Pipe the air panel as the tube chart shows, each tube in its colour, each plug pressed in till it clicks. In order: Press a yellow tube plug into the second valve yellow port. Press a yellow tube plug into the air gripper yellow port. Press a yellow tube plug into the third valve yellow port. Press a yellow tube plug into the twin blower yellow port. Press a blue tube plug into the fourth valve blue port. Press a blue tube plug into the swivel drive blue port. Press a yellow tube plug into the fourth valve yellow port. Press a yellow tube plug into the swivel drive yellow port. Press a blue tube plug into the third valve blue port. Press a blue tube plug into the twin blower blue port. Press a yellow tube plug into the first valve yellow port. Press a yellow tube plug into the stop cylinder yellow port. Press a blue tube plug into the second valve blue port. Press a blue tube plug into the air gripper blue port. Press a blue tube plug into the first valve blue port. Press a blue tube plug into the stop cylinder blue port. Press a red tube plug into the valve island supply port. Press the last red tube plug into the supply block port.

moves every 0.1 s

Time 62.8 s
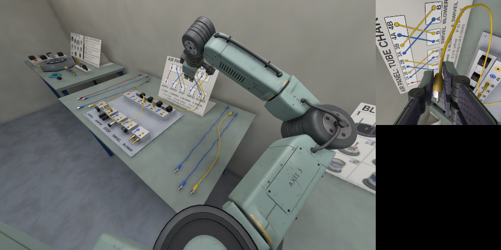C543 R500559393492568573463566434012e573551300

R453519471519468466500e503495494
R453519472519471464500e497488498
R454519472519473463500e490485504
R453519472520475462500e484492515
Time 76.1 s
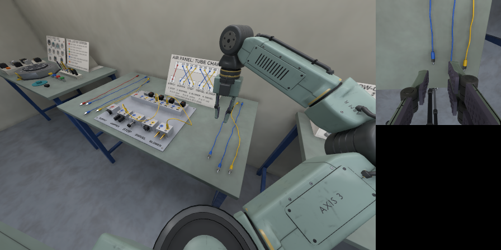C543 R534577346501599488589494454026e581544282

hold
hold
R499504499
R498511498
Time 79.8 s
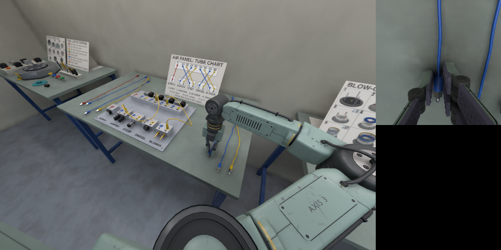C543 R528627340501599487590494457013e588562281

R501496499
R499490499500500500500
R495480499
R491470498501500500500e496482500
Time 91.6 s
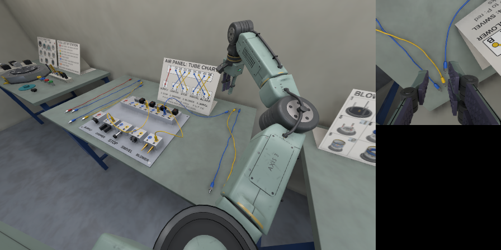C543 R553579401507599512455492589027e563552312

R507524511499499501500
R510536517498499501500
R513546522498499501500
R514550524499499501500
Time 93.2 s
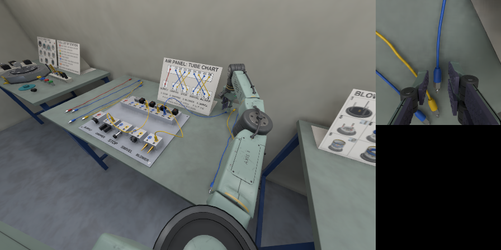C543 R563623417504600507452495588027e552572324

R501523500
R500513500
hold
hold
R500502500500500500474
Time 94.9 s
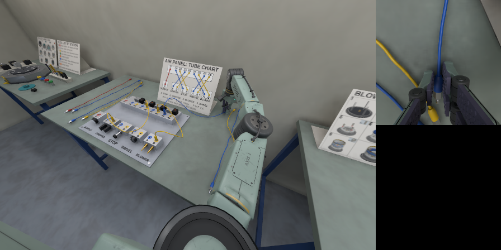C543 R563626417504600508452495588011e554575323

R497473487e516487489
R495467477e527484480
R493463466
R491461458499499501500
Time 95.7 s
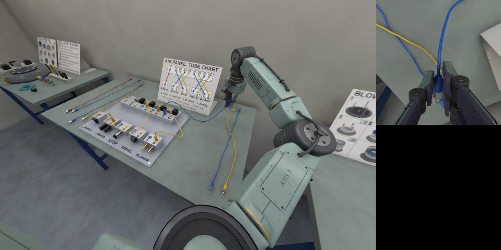C543 R556594392504599513440492580011e576562302

R485443502510463497500e499470491
R484440511512457494500e494475498
R483440515514455491500e492479501
R480445514515456489500e493483501
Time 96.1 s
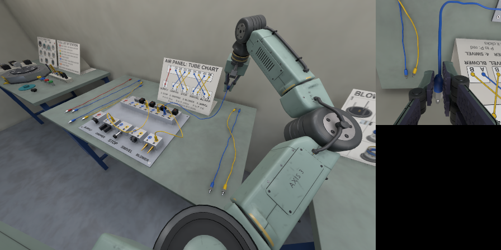C543 R549569395499595530405490530011e574551299

R476452511516455486500e497488498
R468467504517456483500e502499498
R460482497517457481500e508511495
R452499490517459480500e513517492
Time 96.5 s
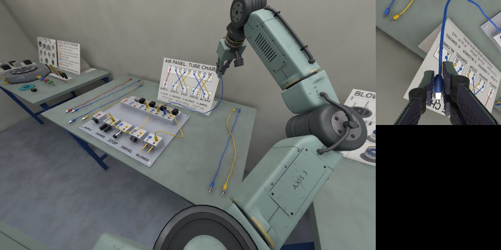C543 R536554397495586550407514466011e574549298

R444510484518459477500e514518491
R438516480519460474500e511516492
R438517479519462472500
R437518478520463470500
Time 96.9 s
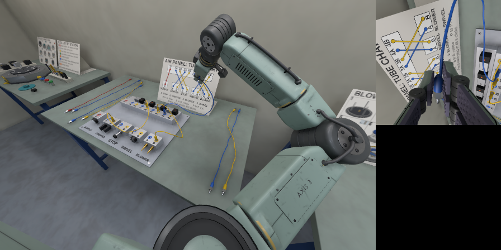C543 R510560389490572569454558433011e578556295

R441517480520467470500e499501502
R440517480520469468500e494491505
R442516480520472467500
R441516480520474465500
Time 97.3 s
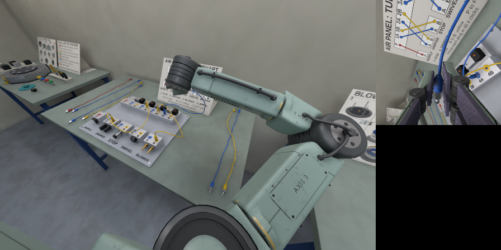C543 R485567381486554583519584449011e576553298

R442516480521476464500
R441516480522479462500e464489535
R442516480522481462500e456505545
R440517480523483460500e445508549
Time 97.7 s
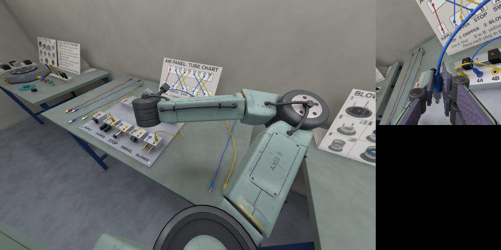C543 R459574372482534592574566490011e560548312

R443516480523486461500e438506544
R446519480521489463500e433497536
R455524484518492468500e437501528
R467531488514495476500e448509521
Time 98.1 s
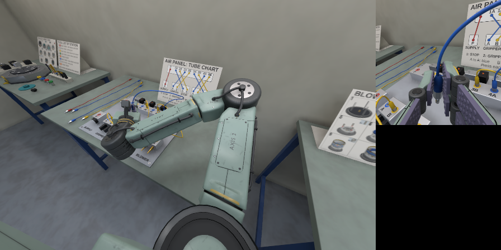C543 R437582364479515597597516519011e533549328

R477537492509497484500
R488538497504498492500
R497537500501499498500
R500532501
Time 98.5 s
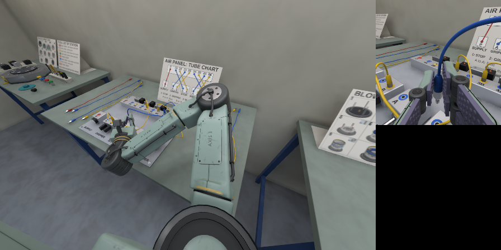C543 R430598362478509597597499522011e520556333

R500524501
R500515501
R500508501
R500503500
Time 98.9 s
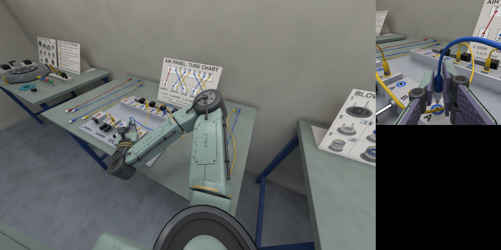C543 R430606362478509597597499522011e519560334

R500501500
hold
hold
hold
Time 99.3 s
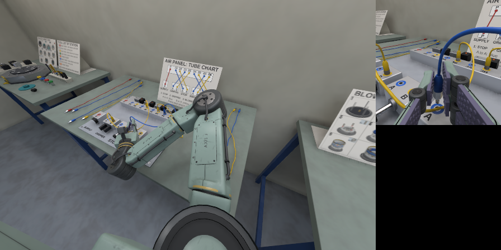C543 R430606362478509597597499522011e519560334

R500502500
R500505501
R499506501
R499506500
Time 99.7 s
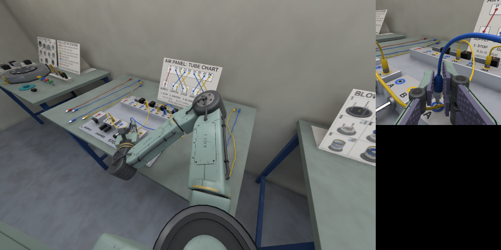C543 R430608363478509597597499522011e518562335

R500506500
R501506500
R500506500
R500506500
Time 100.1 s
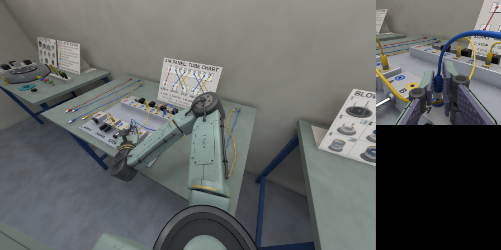C543 R430610363478509597597500522011e517563335

R500507500
R500508500
R500508500
R500510501
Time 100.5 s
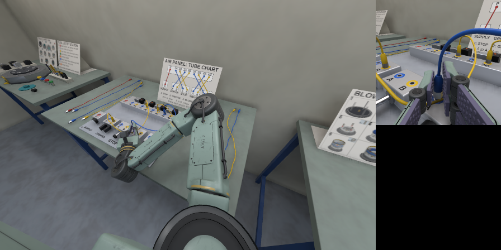C543 R430611363478508597597500522011e517565336

R500512501
R500513501e496503501
R500501501499500500500
R500500500498500499500
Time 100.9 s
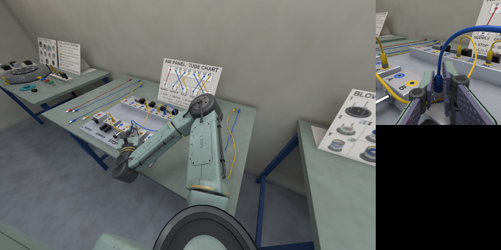C543 R430612363478506597597500522011e516564336

R500500500
hold
hold
hold
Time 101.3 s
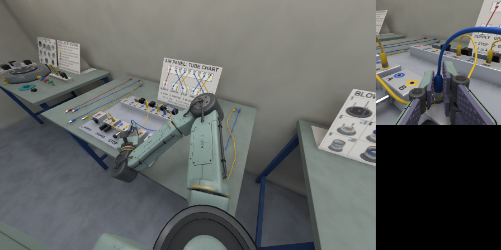C543 R430612363478508597597499522011e516564335

R500494499498500499500
R500489499
R500483499
R500479499
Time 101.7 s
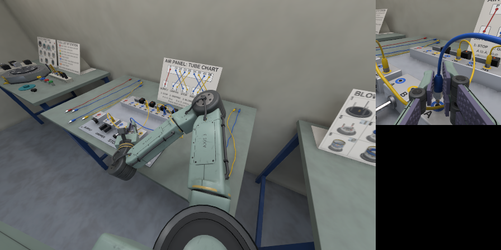C543 R430606363478509597597499522011e518561335

R500478500501501499500
R500478500501501498500
R499487500
R499498500501500499500
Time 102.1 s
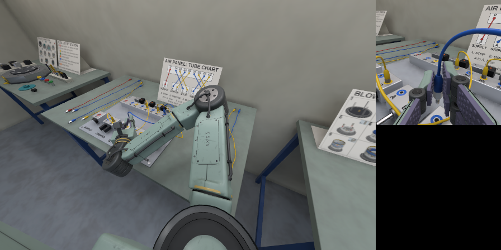C543 R430600363479509597598497522011e519556334

R500509500
R500516500
R500516500
R500512500
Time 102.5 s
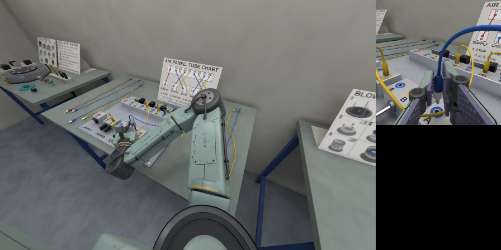C543 R430605362479509597598496522011e517560334

R500506499
R500502499
R500501500
hold
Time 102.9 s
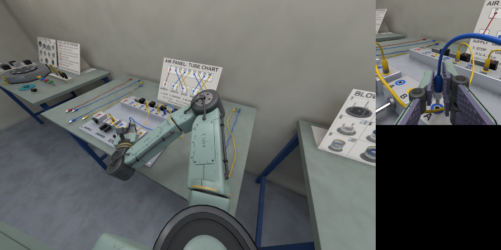C543 R430606362479509597598496522011e517561335

hold
R503500496
R506501492
R506503492
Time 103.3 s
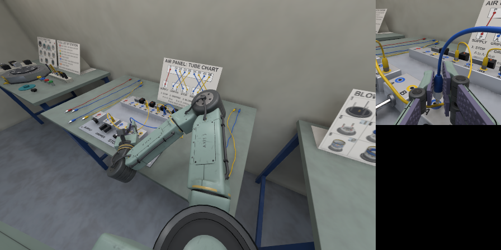C543 R431607360479509597598496522011e518561335

R504505495
R501505500
R499504506
R497503513
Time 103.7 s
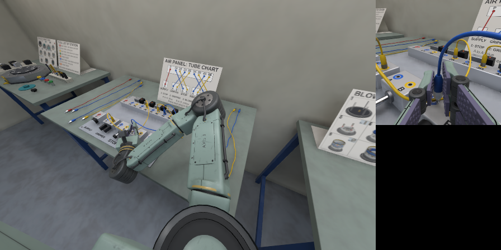C543 R432609361479509597598496522011e518562335

R496502518
R497500520
R497499519
R496500518
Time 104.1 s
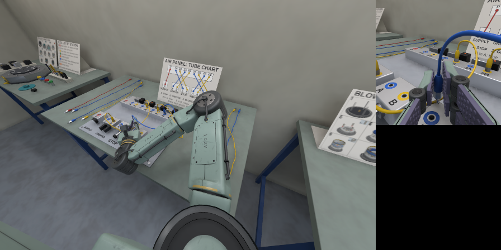C543 R430609370479509597598496521011e519562335

R496500515
R498498504
R500497491
R501496483
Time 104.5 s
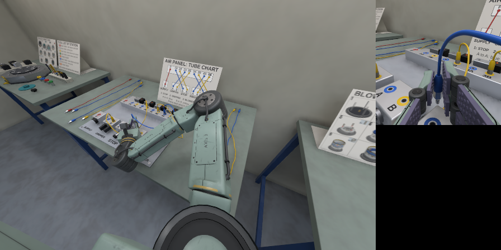C543 R429608370479509597598496522011e519561335

R500496481
R501496483
R501497486
hold
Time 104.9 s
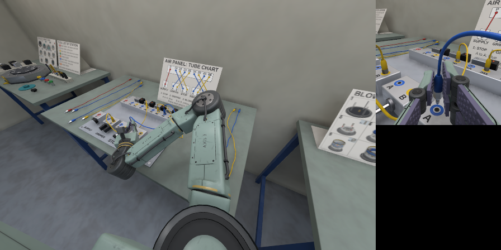C543 R430607363479509597598496522011e518561335

R500500498
hold
hold
R500501500
R500504500
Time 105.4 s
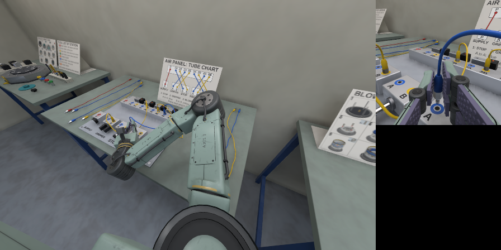C543 R430607363479509597598496522011e517562335

R500506499e496500501
R500506499
R499505500
R500506500
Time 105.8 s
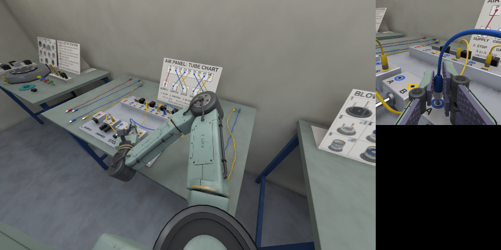C543 R430610363479509597598496521011e516562335

R500506500
R500506500
R500507500
R500507500499500500500
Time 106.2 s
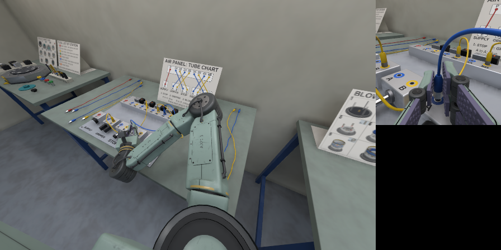C543 R430611363479508597598496521011e515564336

R500509500
R500510500
R500512500
R500511500
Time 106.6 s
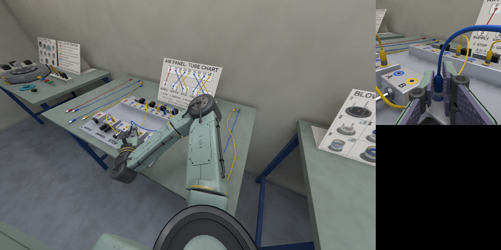C543 R430613363479506598598497521011e515565336

R500513500
R500501501499500500500
R499500501497500499500
hold
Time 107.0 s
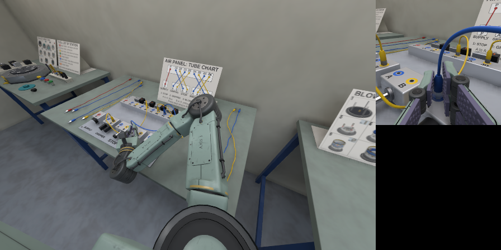C543 R430612362479508598598497521011e515565336

hold
hold
hold
R500497500499500500500
R500496500
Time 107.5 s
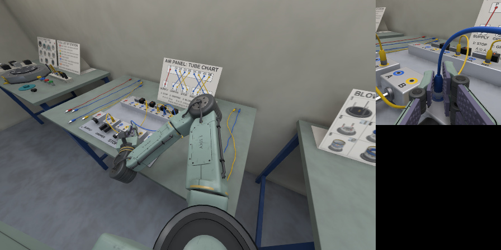C543 R430612363479509597598496521011e515565336

R500495500
hold
hold
hold
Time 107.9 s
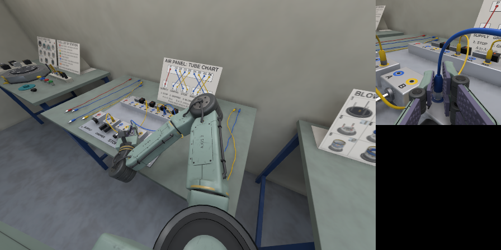C543 R430612362479510597598497521011e516564335

hold
R500499500500500500500
R500500500499500500500
R500503500
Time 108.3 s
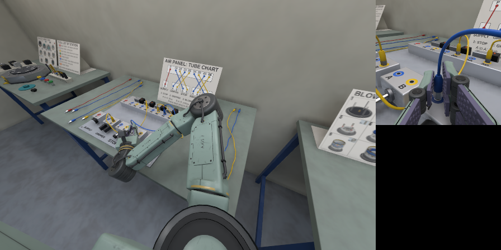C543 R430612363479510597598497521011e516564335

R500505500
R500508500499500499500
R500510500
R500512500
